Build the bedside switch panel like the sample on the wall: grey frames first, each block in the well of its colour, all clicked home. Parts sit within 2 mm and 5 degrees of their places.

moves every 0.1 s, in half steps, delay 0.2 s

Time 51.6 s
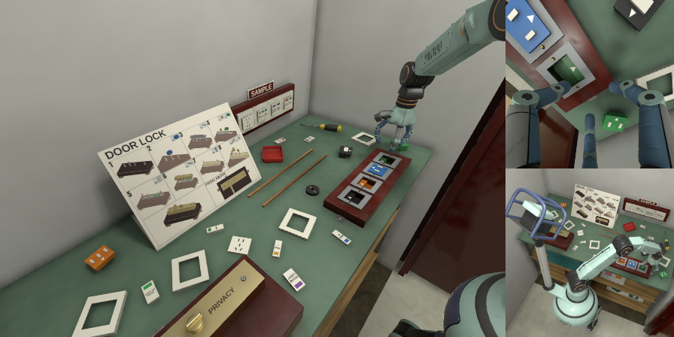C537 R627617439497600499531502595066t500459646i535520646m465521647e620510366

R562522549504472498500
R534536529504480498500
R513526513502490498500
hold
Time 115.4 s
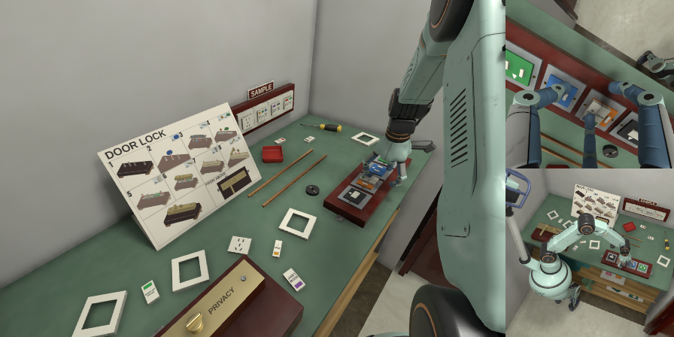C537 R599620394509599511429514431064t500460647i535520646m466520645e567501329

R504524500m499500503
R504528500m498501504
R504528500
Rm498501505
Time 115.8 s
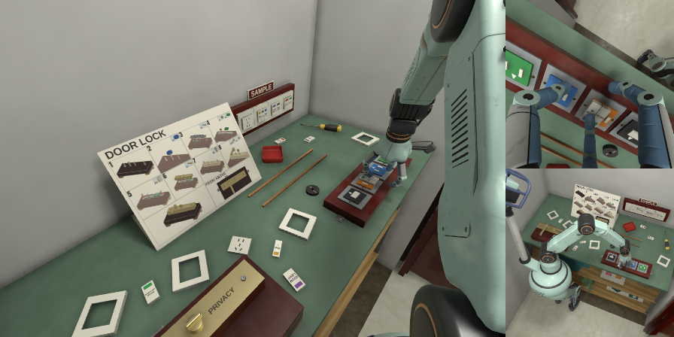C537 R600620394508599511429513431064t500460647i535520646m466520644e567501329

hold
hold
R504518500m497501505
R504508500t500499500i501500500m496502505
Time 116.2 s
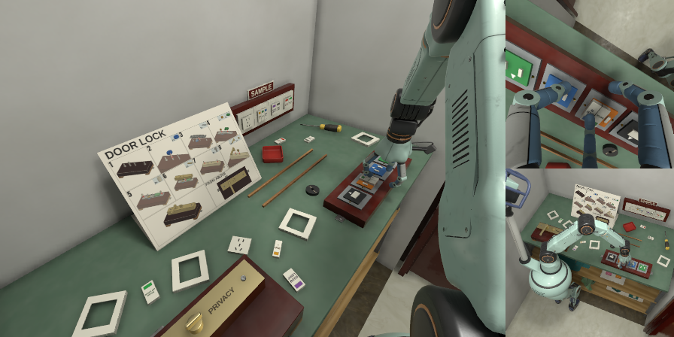C537 R599620394507599511428513431063t500460647i535520646m466520645e567501329

R502496500m495502505
R496488496497502492500
R477490486498510494500
R454494474500520498500m500500499
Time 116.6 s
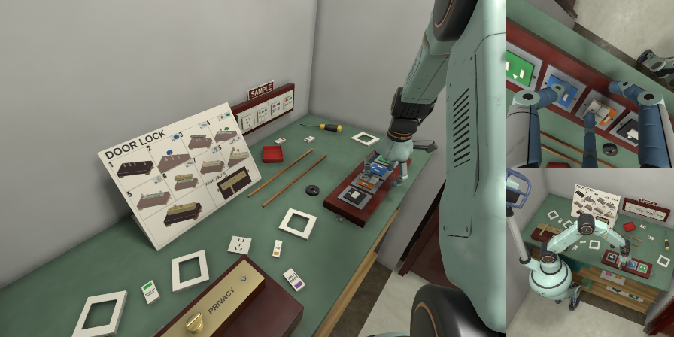C537 R600619394508599510428513431065t500459647i535520646m465520649e567500329

R426498458500528498500m502499497
R407498443500532500500m503499497
R397498436500534500500
R395500434498534500500
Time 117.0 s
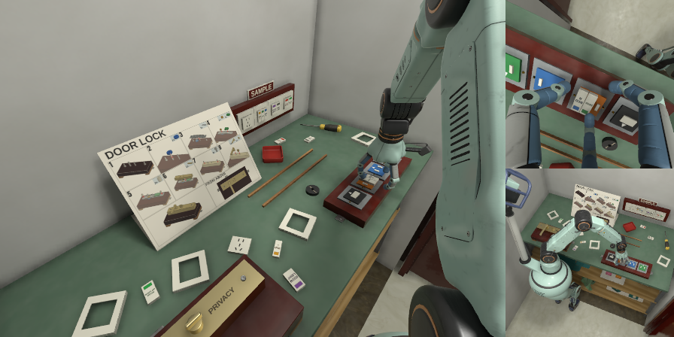C537 R590618388511599508420514442067t500459647i535520646m463521649e561495325

R390502432498536502500m500500499
R390502432500536502500
R392500432498534502500
R393500434498534502500
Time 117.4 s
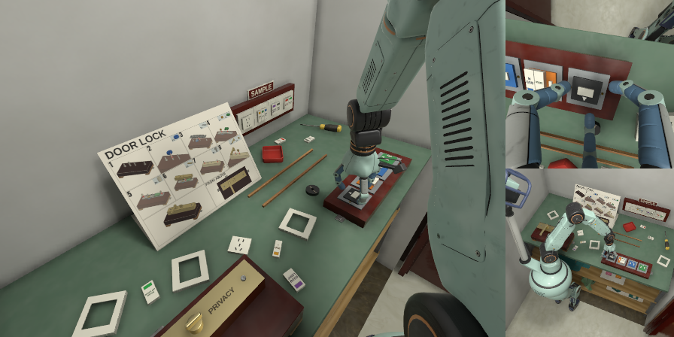C537 R568618374513599506408515464065t500459647i535520646m465520647e549488317

R393500434498536502500
R393500434498534502500
R392500432498534502500
R393502434498536502500
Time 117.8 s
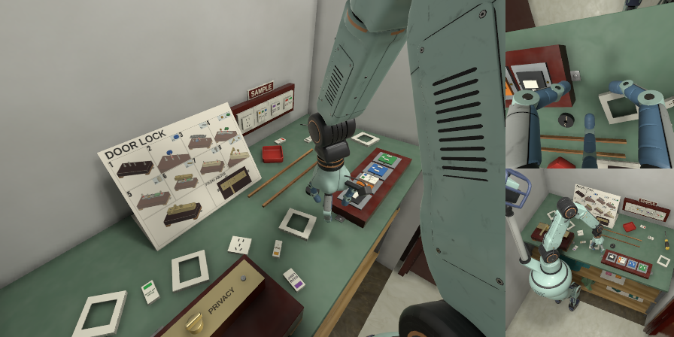C537 R545618359514599502402515489065t500459647i535520646m465520647e538484309

R399510438498534502500
R414522447498532502500
R439540463498526502500
R464550481498516502500
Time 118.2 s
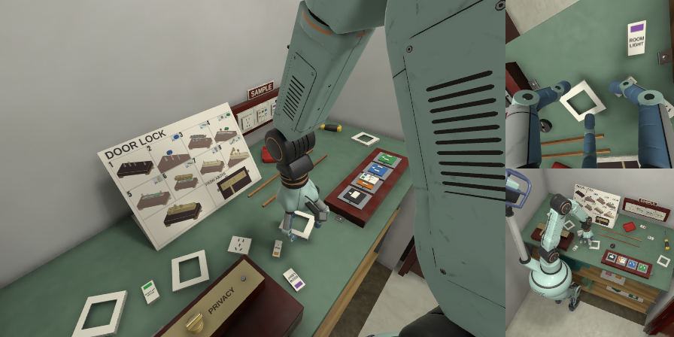C537 R522618345515599499402515514065t500459647i535520646m465520647e529482303

R485534493
R496512498500502502500
hold
hold
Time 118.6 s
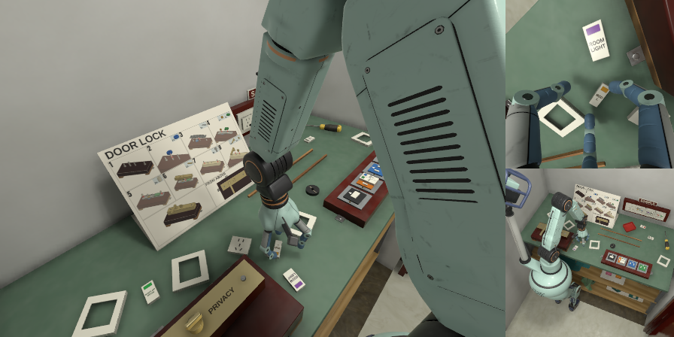C537 R513626339514599496405515526065t500459647i535520646m465520647e523487307

hold
hold
hold
R500504500
R502512502
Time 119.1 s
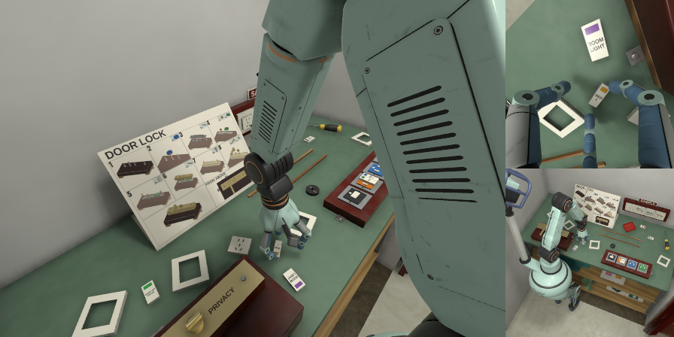C537 R513626339514599496405514527065t500459647i535520646m465520647e523487307

R502522502
R500528500t500505500i495497500m504498500
R500522500i491495500
R500514500t500505500i496498500m504498500
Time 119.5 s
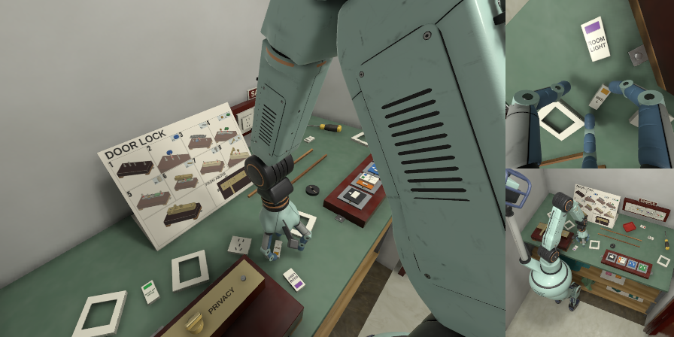C537 R514629339513599496405514527065t500459647i535520646m465520647e522488309

Rt500505500m501500500
Rt500502500
R502506500t500503499i495498499m505498499
Rt500505498i491495498m510495498
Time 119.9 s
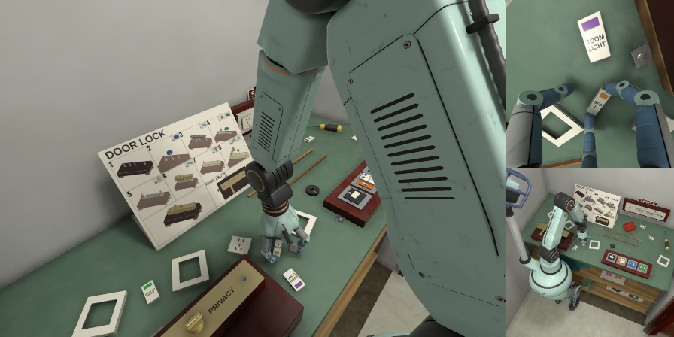C537 R513632339513599497405513527056t500465647i531517646m467518646e521490311

Rt500506498i489495497m511494497
Rm510495498
hold
hold
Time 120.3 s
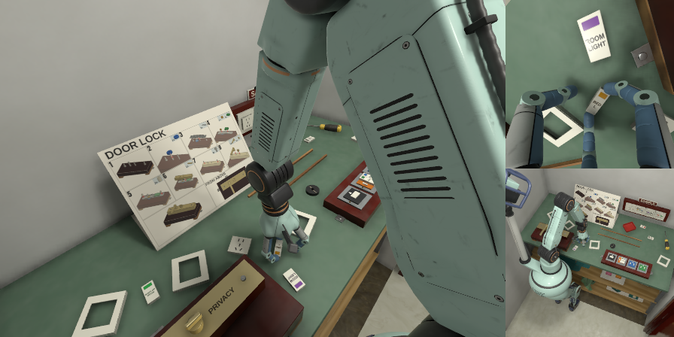C537 R513632339513599497405513527049t500472645i530515645m468516646e521490311

hold
R502494498t500499500i491498498
R502480500i492498499m508498499
R504454502500504500500
R511436507500514500500t500499501
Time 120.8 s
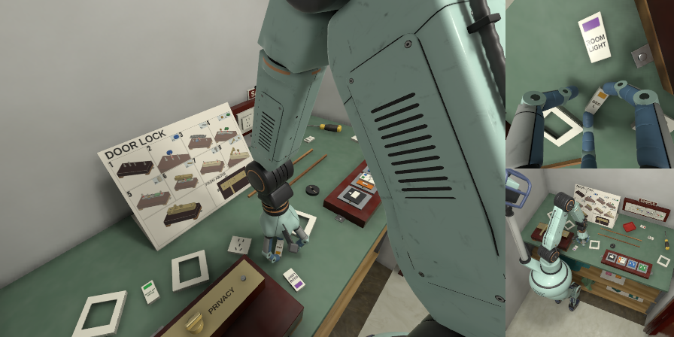C537 R514631339513599497405514527048t500472645i530514645m468515646e521490311

R532442524500536500500i493499499m507499499
R557458542500558500500
R581478560500574502500
R596494569500582502500
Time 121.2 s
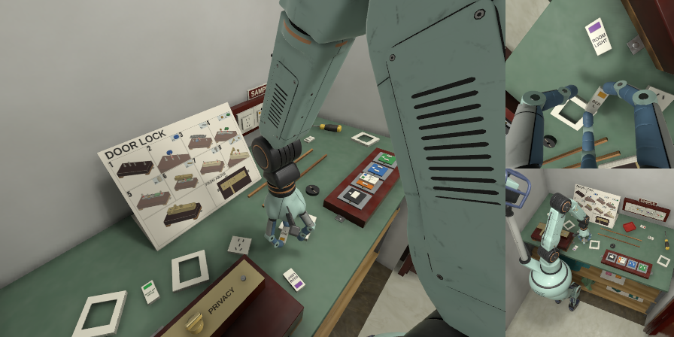C537 R518619342512599494411513544049t500471645i530514646m468515646e527484304

R602500572500582500500
R602500572500580500500
R602500572502580500500
R602500572502582498500
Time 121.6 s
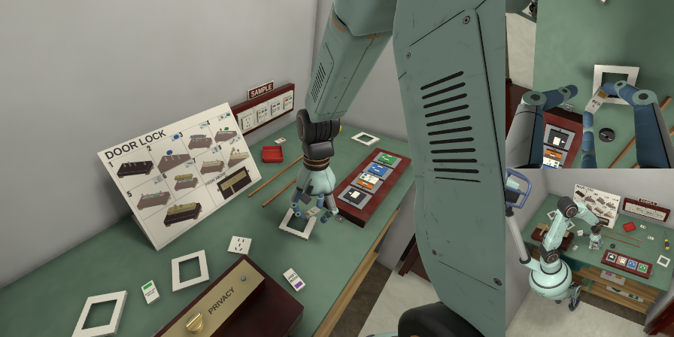C537 R539617357505599488453513587049t500471646i530514646m468515646e537485311

R602502570502582498500m507500498
R600502570502580498500t500499499
R600500570502580498500t500499500
R595500567504578498500
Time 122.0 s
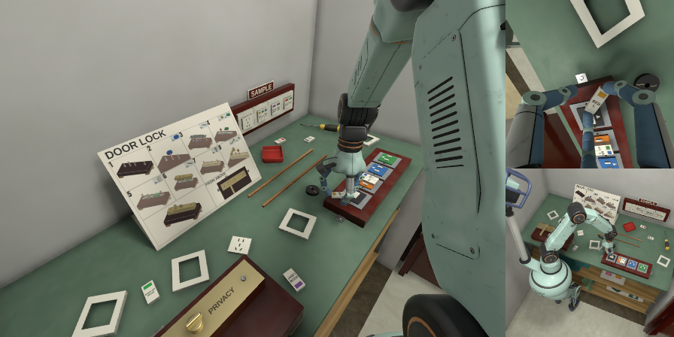C537 R560618373498599488512512598049t500471645i530514646m468515646e549491321

R576500552504572498500m507499499
R553500536502556498500
R528502520502534500500
R509506507502512500500
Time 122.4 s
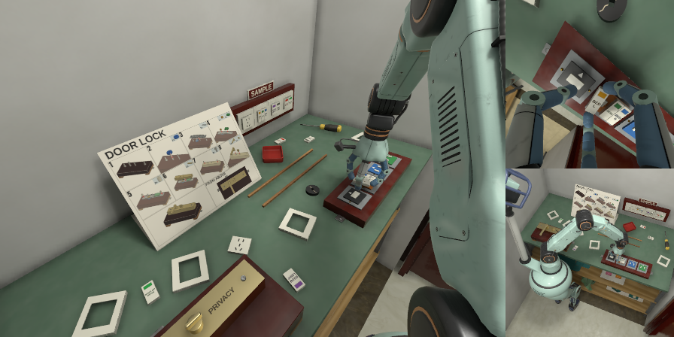C537 R579617386493599492563511577050t500470645i530514646m468516646e560499329

hold
R500502500
R500500500500500500500
hold
hold
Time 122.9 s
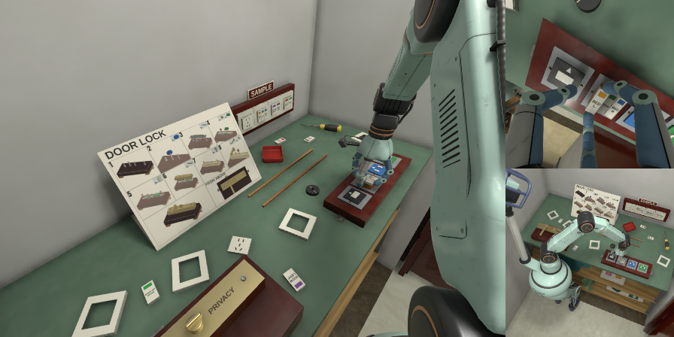C537 R581618388492599493571511570050t500470645i530514646m468516646e562501330

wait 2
R502502500500502500500
R504504500500504500500
R502508502500504500500
R500512502
R502510502
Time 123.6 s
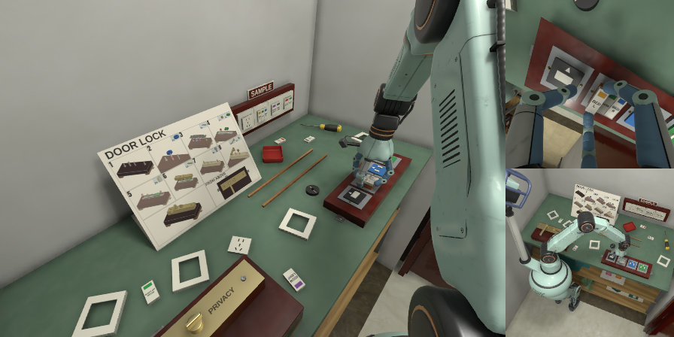C537 R582619388492599493572511569050t500470645i530514646m468516646e563501330

R502508502
R502506502
R500506500
R500504500
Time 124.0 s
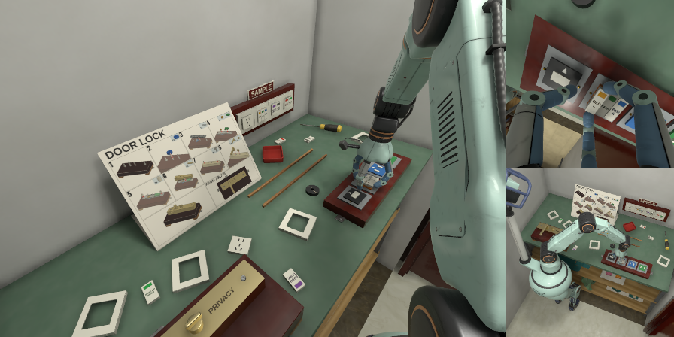C537 R582621389492599493572511568050t500470645i530514646m468516646e563502331

hold
hold
R498502498t500499500i494500499m506500499
R498502496t500496501i498503500m502502500
R498502496t500492501i503505500m499504500
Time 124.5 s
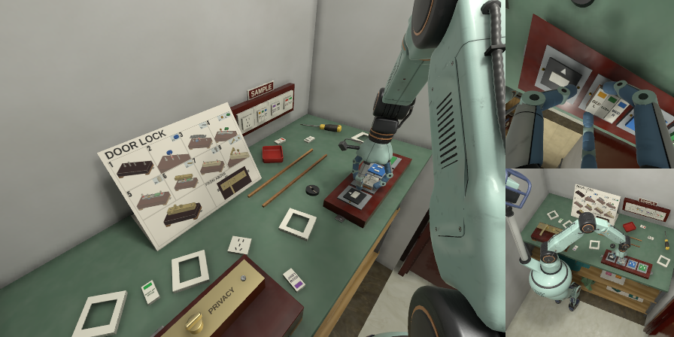C537 R582622389492599493572511568050t500470645i530514646m468515646e563503332

Rt500491501i504505500m497504500
R498500498i504505500
R498496500
R500488500i501501500
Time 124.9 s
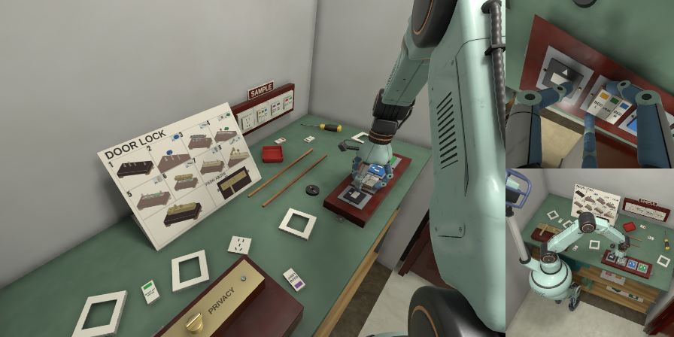C537 R581622388492599493572511568061t500461647i533519646m466519646e563502332

R500484500
R494484506
R485488513498500502500
R472494524496500502500
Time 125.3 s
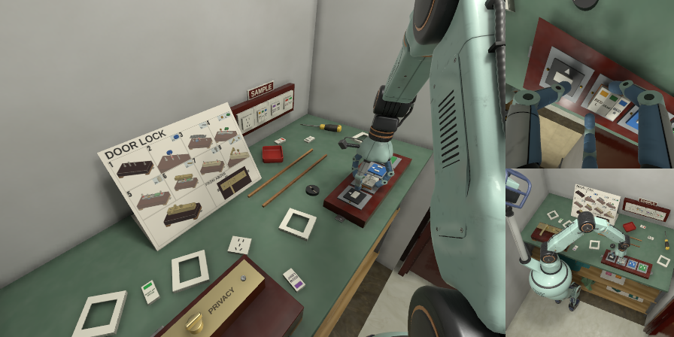C537 R581619388492599493572511568064t500460647i535520646m465520646e563501331

R466504533494500502500
R476516524
R493526509500500502500
R498526500
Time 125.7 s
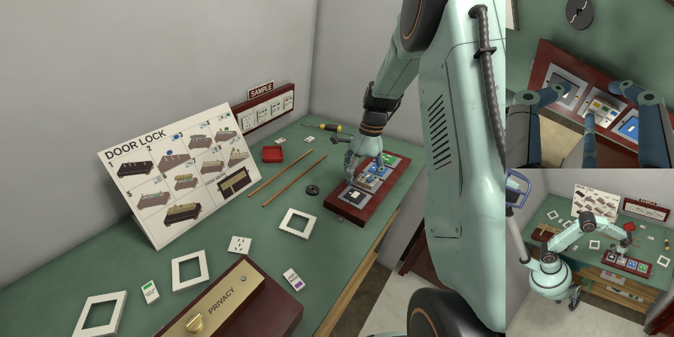C537 R575619393491599490572514568064t500460647i535520646m465520646e561504333

R498528498m501501502
R496526500
Rm500503505
R496524498m501504505
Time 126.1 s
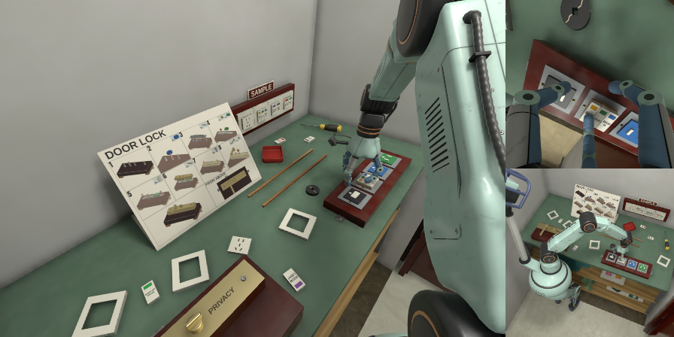C537 R576620394492599491572512568064t500460647i535520646m465518643e561505335

Rm501505506
hold
R494516498m500506506
R494506498t500494500i505503500m494510506
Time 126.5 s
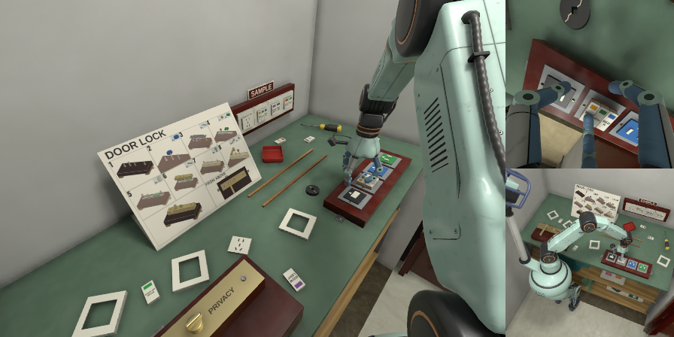C537 R576620394493599491572511568063t500460647i535520646m466517644e560505335

R496496498t500482500i516509500m481517503
R496488496500504506500t500480500i518510500m474520500
R485490487502518504500m472520497
R466496475504534502500m489505497
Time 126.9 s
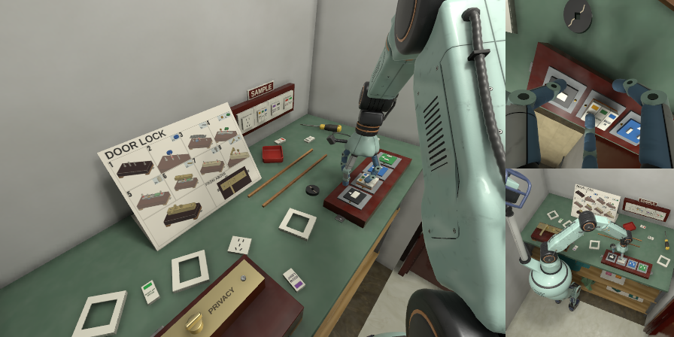C537 R574619394492599490572513568086t500448647i544526647m458527649e560504334

R445498460504546498500t500498500m502495499
R428498449504552496500t500499500m507492500
R419498444502554496500
R419500444502556496500
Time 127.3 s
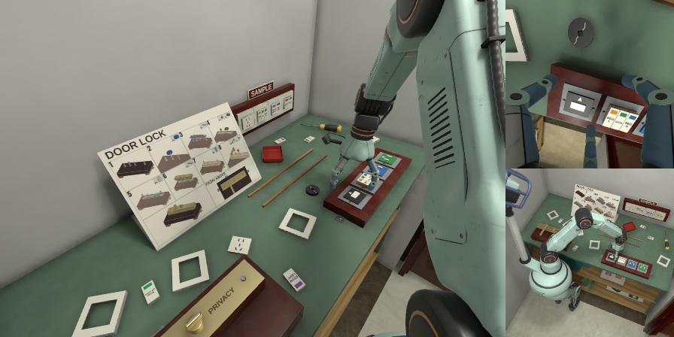C537 R566618387491599495588511546111t500439647i553531647m442535647e556499329

R420500446502556496500
R419500444500556496500
R419500444500556494500
R422502446500554494500
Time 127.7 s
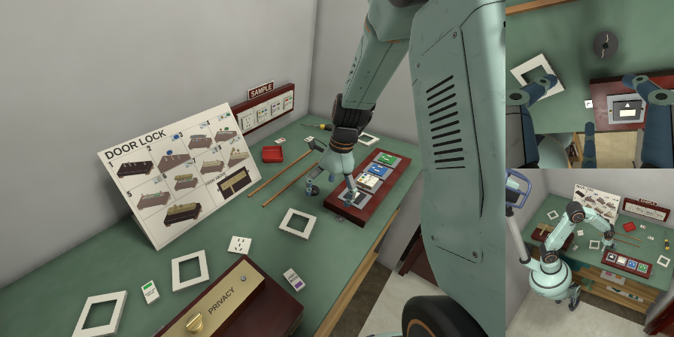C537 R548618375494600500600506506108t500438647i553531646m446531647e547490320

R426510450498554496500
R434522455498552496500
R455540469498540498500
R475552484498526500500
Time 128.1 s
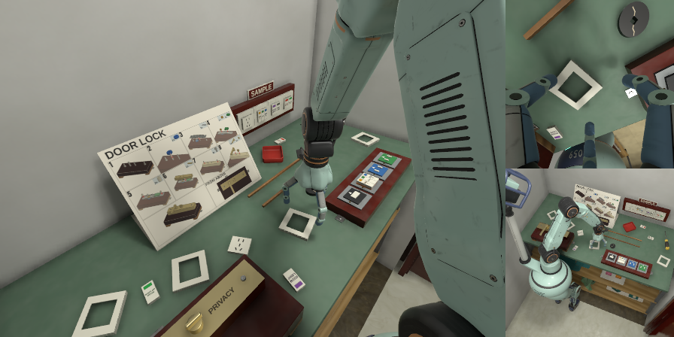C537 R532619363499600501594502466108t500438647i553531646m446531647e538486313

R489536493498512500500
hold
hold
R500500500
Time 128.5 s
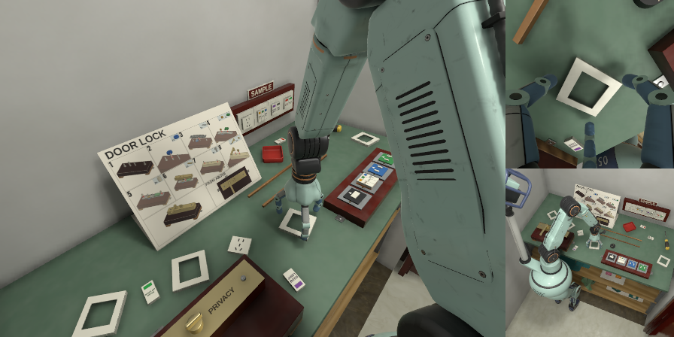C537 R527627360500600500587500451108t500438647i553531646m446531647e533490316

hold
hold
hold
R500504500
R502510502500502500500
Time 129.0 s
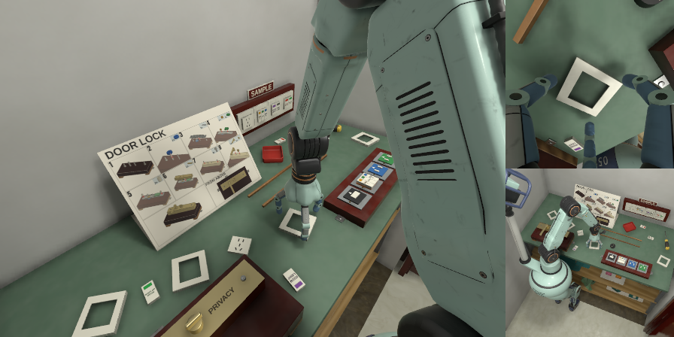C537 R527627360500600500587500451108t500438647i553531646m446531647e533490317

R502520502
R500526500t500504500i495497500m504498500
R500522500t500510500i489494500m510495500
R500514500i489494500m510495500
